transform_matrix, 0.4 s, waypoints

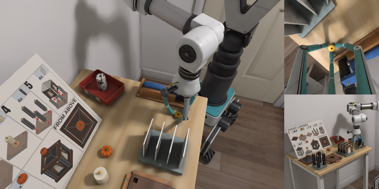R 549 23 15, 0 0 -100, -73 -68 0, 29, tips 0 -21 200, 18 10 200, -18 10 200. Base. Camera 934 174 598, -49 -41 -77, -64 77 0
matrix: 0.679 -0.734 0.004 0.549 -0.734 -0.679 -0.001 0.023 0.004 -0.002 -1.000 0.015; gripper: 0.029; thumb: 0.000 -0.021 0.200; index: 0.018 0.010 0.200; middle: -0.018 0.010 0.200
base: 0.000 0.000 0.000

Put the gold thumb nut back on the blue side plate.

gripper: 0.007; thumb: 0.000 -0.017 0.199; index: 0.014 0.008 0.199; middle: -0.014 0.008 0.199
